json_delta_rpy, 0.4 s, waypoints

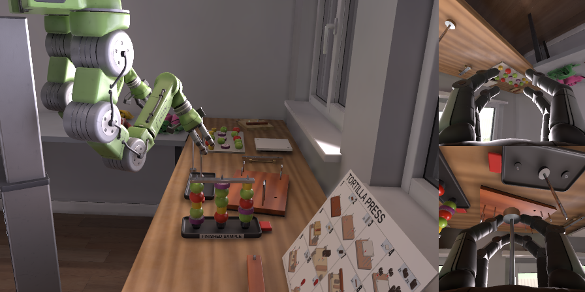R 467 -49 195, 49 -22 -84, 40 92 -1, 24, tips 18 -19 146, 18 20 146, -18 6 141, -18 -6 141. L 452 413 245, 59 16 -79, -26 97 1, 44, tips 18 30 146, 18 -30 147, -18 -30 147, -18 30 147. Base. Camera -172 -1147 585, 51 81 -29, 85 -52 2

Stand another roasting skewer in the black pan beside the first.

{"right": {"position": {"x": -6.5, "y": 23.2, "z": -97.8}, "rotation": {"roll": 0.5, "pitch": 0.1, "yaw": 5.3}, "grip": 0.07, "thumb": {"thumb_x": 0.0, "thumb_y": 12.1, "thumb_z": -4.5}, "index": {"index_x": 0.0, "index_y": -19.1, "index_z": -7.2}, "middle": {"middle_x": 0.0, "middle_y": -3.9, "middle_z": -1.8}, "ring": {"ring_x": 0.0, "ring_y": 3.8, "ring_z": -1.8}}, "left": {"position": {"x": 0.4, "y": 0.0, "z": -0.1}, "thumb": {"thumb_x": 0.0, "thumb_y": -0.1, "thumb_z": 0.0}, "index": {"index_x": 0.0, "index_y": -0.4, "index_z": 0.4}, "middle": {"middle_x": 0.0, "middle_y": 0.3, "middle_z": -0.3}, "ring": {"ring_x": 0.0, "ring_y": 0.5, "ring_z": -0.3}}, "base": {"forward": -0.2, "left": 0.0, "turn_left": 0.0}}
